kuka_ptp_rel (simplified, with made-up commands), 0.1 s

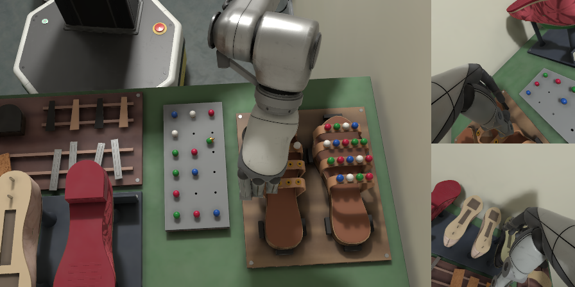R joints 87 30 -58 91 -125 95 -108, 631 55 301, 0 0 -100, 100 0 0, 104, tips 9 -10 133, 25 112 135, 7 113 135, -11 113 131. L joints 11 52 -2 104 48 -66 9, 617 509 85, 7 0 -100, -99 12 -7, 7, tips 17 -34 122, 18 -68 124, 7 -47 80, -11 -44 71. Torso joints 746. Base. Camera 862 483 839, -37 -5 -93, -9 100 -2

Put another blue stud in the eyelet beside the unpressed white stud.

L: PTP_REL {A1 1.58, A2 -1.66, A3 -1.90, A4 -1.59, A5 -1.91, A6 0.59, A7 0.50}
L: GRIP(6.7)
